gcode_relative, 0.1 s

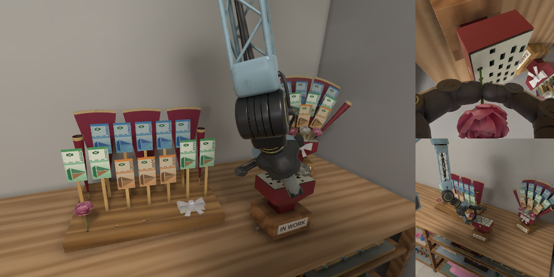R 558 -220 196, 27 -63 -73, 87 -17 46, 0, tips 0 -15 157, 30 94 177, 0 5 159, -30 95 176. Base. Camera 188 232 490, 82 -47 -33, -49 -87 3

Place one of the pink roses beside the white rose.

G91 G1 X0.5 Y-1.5 Z-2.0
